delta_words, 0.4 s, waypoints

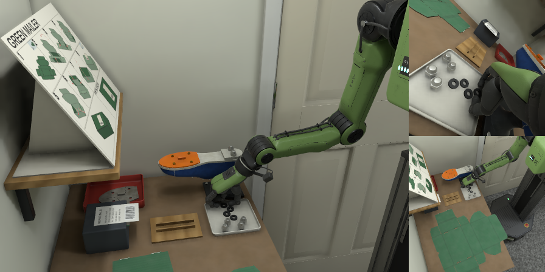R 58 714 891, -2 99 10, -98 -1 -18, 15, tips 17 26 107, 17 68 108, 6 44 74, -10 40 66. Base. Camera 1494, 0 46 89, 100 0 0

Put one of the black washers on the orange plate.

R right 0 tipaway 0 close 7t500504500i500492500m500500500r500499499
